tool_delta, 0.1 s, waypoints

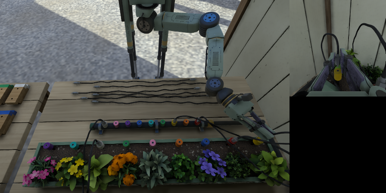R 420 515 182, 54 0 -84, -84 0 -54, 14. Base. Camera 716, -2 83 55, 100 2 0

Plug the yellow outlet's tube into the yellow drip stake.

R490501499500500499486 B500500500
